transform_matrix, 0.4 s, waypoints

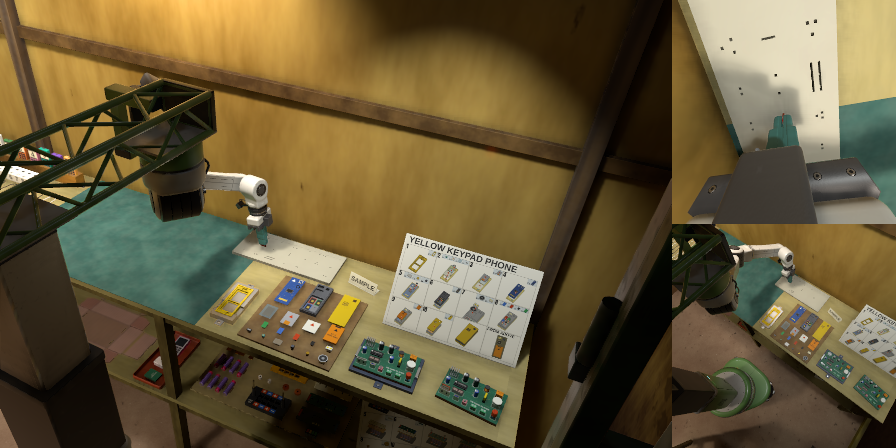R 854 94 886, 1 -14 -99, -100 -5 -1, 1. Base. Camera -507 -770 2084, 76 32 -57, 43 -90 7
matrix: 0.044 -0.999 0.011 0.854 -0.989 -0.045 -0.138 0.094 0.139 -0.005 -0.990 0.886; gripper: 0.001
base: 0.000 0.000 0.000

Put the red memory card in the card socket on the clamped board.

matrix: -0.061 -0.998 -0.005 0.851 -0.988 0.062 -0.139 0.089 0.139 -0.004 -0.990 0.921; gripper: 0.000
